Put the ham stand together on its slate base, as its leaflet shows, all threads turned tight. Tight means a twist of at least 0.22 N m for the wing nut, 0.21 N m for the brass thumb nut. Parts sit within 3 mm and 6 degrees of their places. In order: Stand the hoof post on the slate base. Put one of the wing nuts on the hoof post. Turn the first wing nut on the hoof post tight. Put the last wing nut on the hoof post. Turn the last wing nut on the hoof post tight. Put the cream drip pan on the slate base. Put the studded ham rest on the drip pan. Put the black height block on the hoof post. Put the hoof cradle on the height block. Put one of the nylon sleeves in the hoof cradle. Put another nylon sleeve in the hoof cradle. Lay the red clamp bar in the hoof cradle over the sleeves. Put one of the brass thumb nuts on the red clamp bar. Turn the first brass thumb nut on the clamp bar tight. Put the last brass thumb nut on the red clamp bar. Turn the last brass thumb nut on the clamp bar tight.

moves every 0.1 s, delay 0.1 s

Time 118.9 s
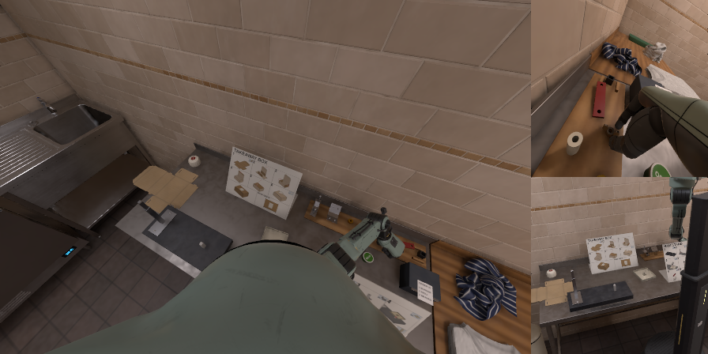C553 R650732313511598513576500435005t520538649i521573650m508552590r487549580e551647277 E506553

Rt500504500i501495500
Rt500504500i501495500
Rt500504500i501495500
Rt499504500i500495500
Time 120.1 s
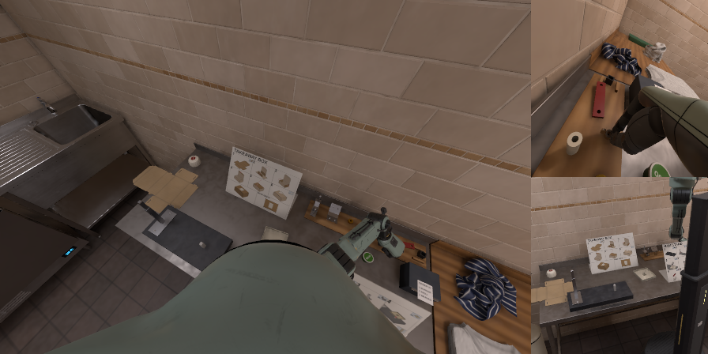C553 R650732313511598513576500435000t519543649i523560650m508552585r487549575e551647277 E506553

R493475508500498501500m500500496r500500497
R485472515500497503500m500500496r500501497
R476474525500496505500
R470476532501495506500m500500497r500501497
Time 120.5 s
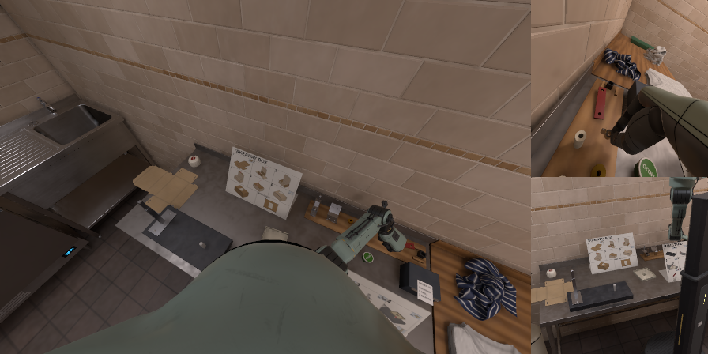C553 R645721318508599514578502437000t519543649i523560650m508552580r487549571e546650276 E506553

R466479535501494506500
R464483535501493507500m500501498r500501497
R463484535502492507500
R463484535503491506500
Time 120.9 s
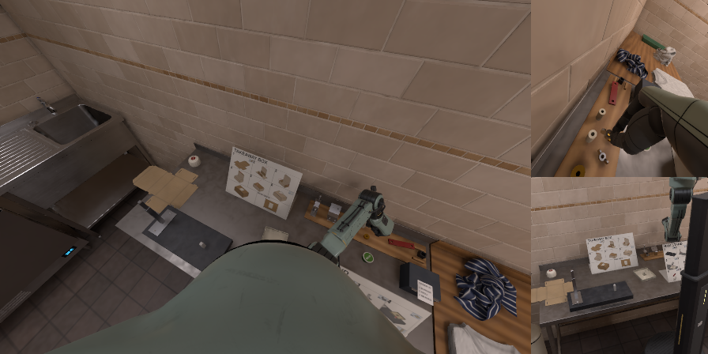C553 R630712333498599516583510445000t519543649i523560650m508552577r487550568e541652279 E506553

R463485535504491506500i501495497m500502499r500501499
R462485535505491505500
R462486534506491505500
R462486534507491504500
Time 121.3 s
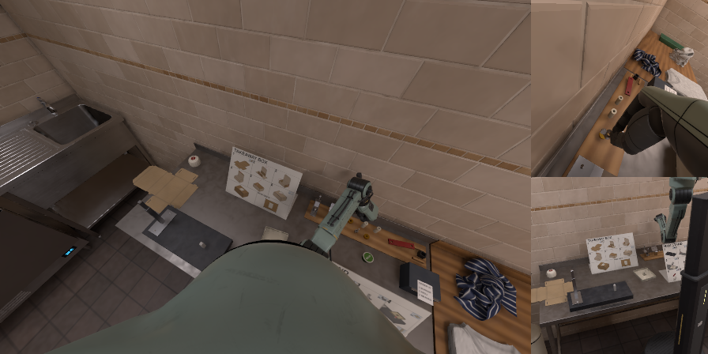C553 R613705349489597521588519457000t519543649i523560650m508554576r487551567e535653281 E506553

R463485535508490504500
R463485534509490503500
R463484534510490503500
R463483533511490503500
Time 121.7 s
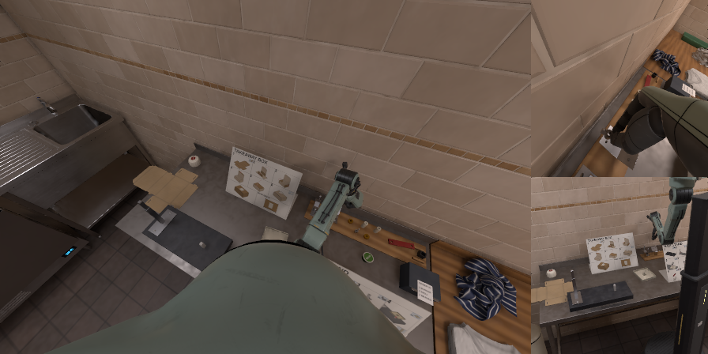C553 R596698364481593531592527473000t519543649i523560650m508554576r487551567e530654282 E506553

R464482532511490504500
R463481531511489504500
R463479530511489504500
R462478529510489504500
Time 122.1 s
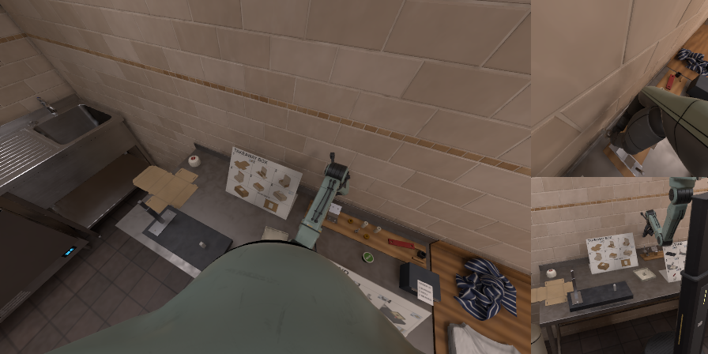C553 R580690379472587541594534493000t519543649i523560650m508554576r487551567e525656282 E506553

R461477527510488504500t503513496i501495498
R460477524510488504500
R459477522509488504500
R458478520508487503500
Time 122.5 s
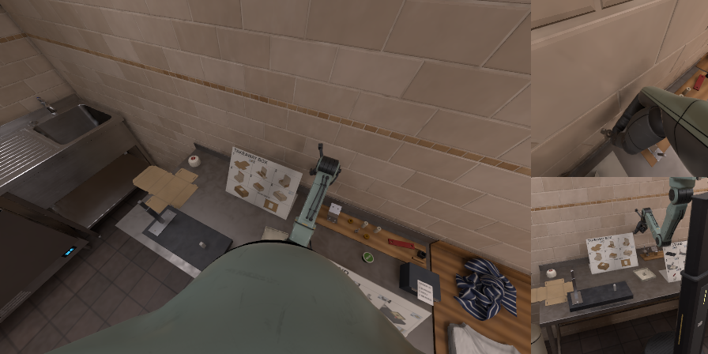C553 R562679391459578547591538515000t519543649i523560650m508554576r487551567e522656283 E506553

R456479517508486502500
R454481515507486502500
R452482512507485501500
R451485509506485500500
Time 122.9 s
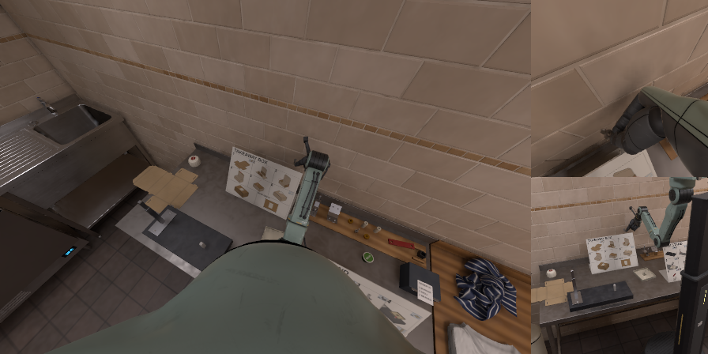C553 R541670398448572545585538537000t519543649i523560650m508554576r487551567e518656284 E506553

R450488506506485499500
R449491503505485499500
R448495500505485497500
R447497498505484496500
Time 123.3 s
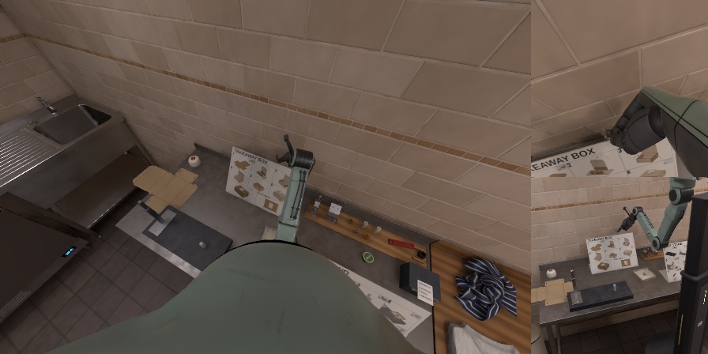C553 R519665400440571538575532558000t519543649i523560650m508554576r487551567e513657284 E506553

R447500494504484496500
R448502492504485495500t504514496i501496498
R448504490504485494500
R448506488504485494500
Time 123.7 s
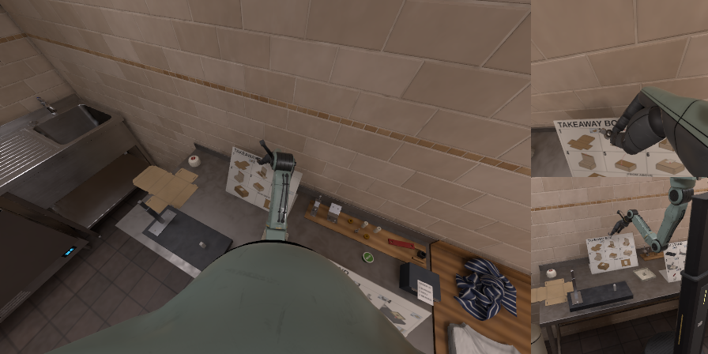C553 R495666397439574528561521576000t520543649i523560650m508554576r487551567e506660280 E506553

R449508487504485493500
R450509486504484493500
R450510486504483493500
R451511486504484493500
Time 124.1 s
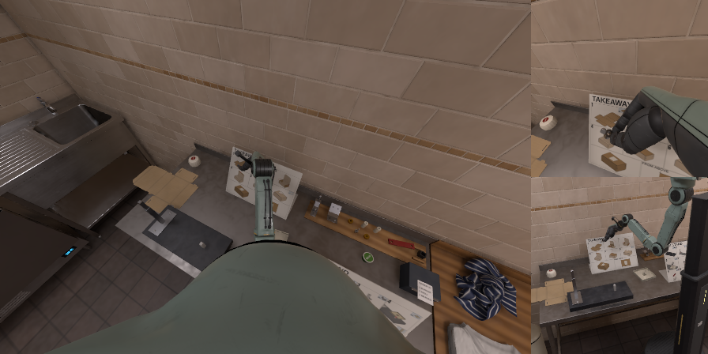C553 R472669391442579519543510590000t520543649i523560650m508554576r487551567e500662275 E506553

R453512486504484492500
R454512486503484492500
R454513486503483493500
R455514487503483493500
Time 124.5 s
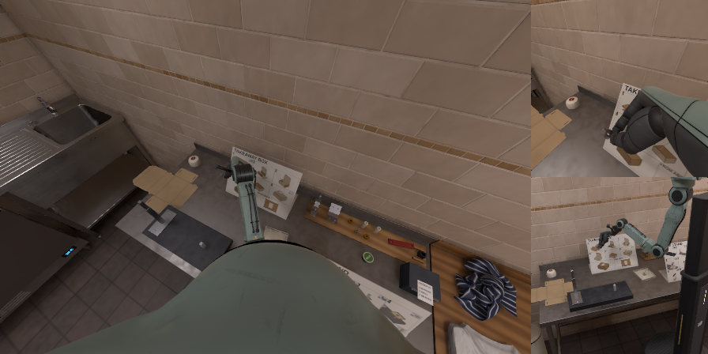C553 R451675384449586509520501598000t520543649i523560650m508554576r487551567e495662272 E506553

R456514488503484493500
R456514489503484493500
R455514489503483494500
R455514490503483494500
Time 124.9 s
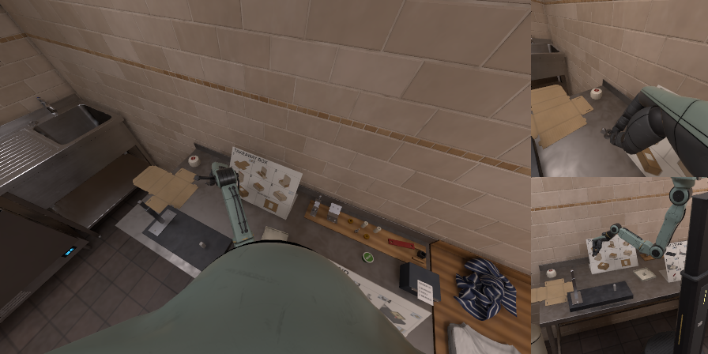C553 R432682379458591501494496600000t520543649i523560650m508554576r487551567e491662272 E506553

R455514490502483494500
R455513491502483494500
R455514491502483494500
R454514490502483495500
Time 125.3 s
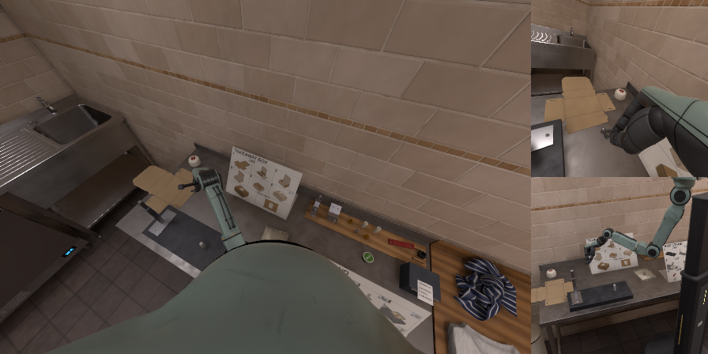C553 R412688374468595495468495595000t520543649i523560650m508554576r487551567e484660276 E506553

R453515490502482496500
R453516489503482496500
R453517488503483496500
R453519488502483496500
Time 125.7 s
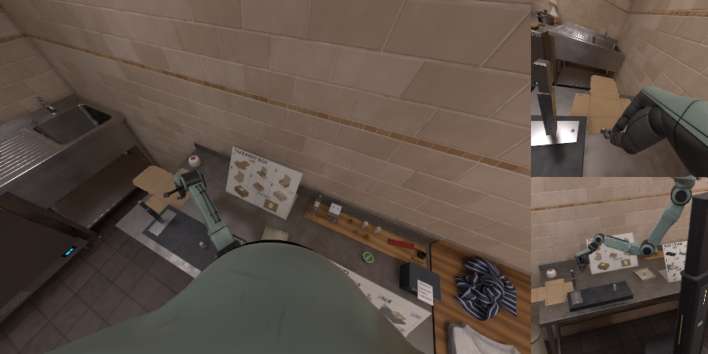C553 R391696369478597491443495582000t520543649i523560650m508554576r487551567e475655282 E506553

R455522488501483497500
R458525488501485498500
R467528491501488499500
R477530494501492499500
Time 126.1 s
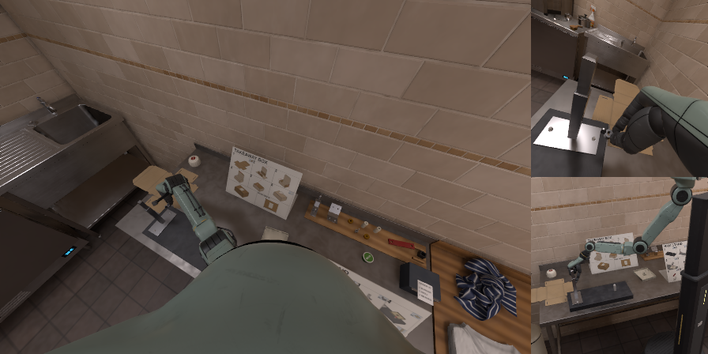C553 R372706364486598488424497565000t520543649i523561650m508554576r487551567e463648288 E506553

R488528497501496500500
R497522500
R501512501
hold
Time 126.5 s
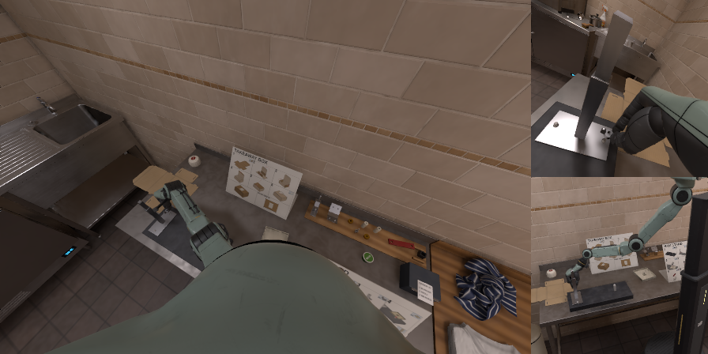C553 R368718362488599488421498561000t520543649i523561650m508554576r487551567e457642292 E506553

hold
hold
hold
R501502500499499500500
R501503499498499499500
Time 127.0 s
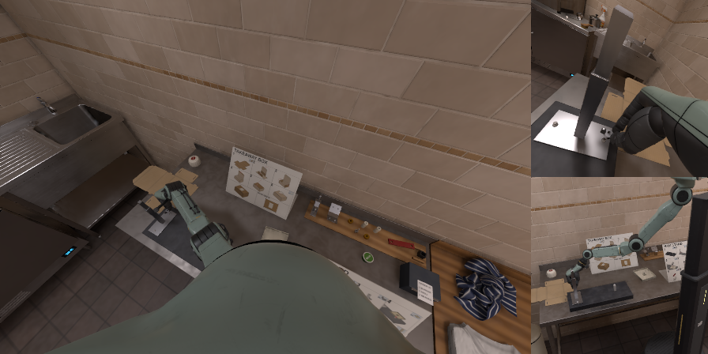C553 R368718363487599488421497561000t520543649i523561650m508554576r487551567e457643292 E506553

R501503499498500499500
R501504499498500499500
R501504500
R500503500
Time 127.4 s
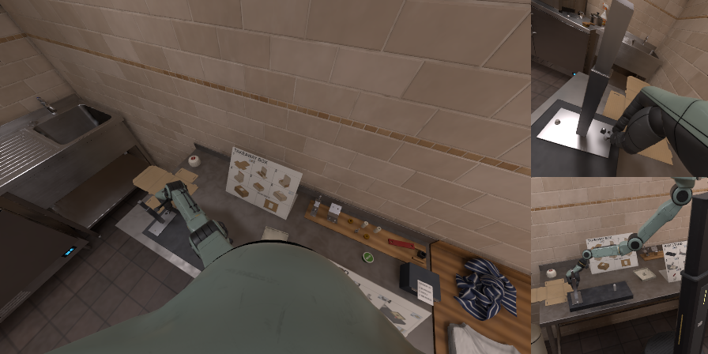C553 R368720362489598485420500561000t520543649i523561650m508554576r487551567e456641294 E506553

R500504500
R500504501
R499504502
R499503502
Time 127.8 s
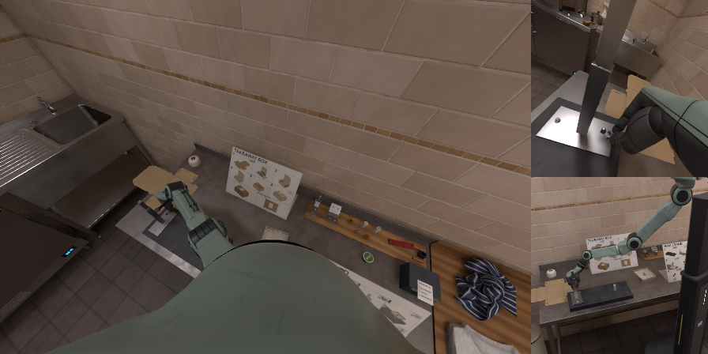C553 R368721362489598485420500560000t520543649i523561650m508554576r487551567e456640295 E506553

R499503501
R500503499
R501503499
R501503500
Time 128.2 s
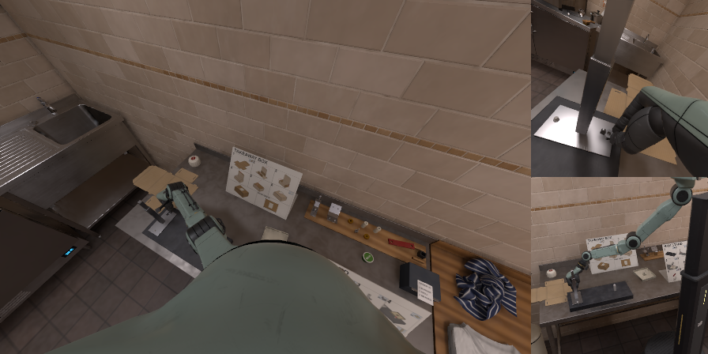C553 R368723362489598485420500560000t520543649i523560650m508554576r487551567e454638296 E506553

hold
hold
R502500498t502508498i500498499
R503498496t500501500i500500501
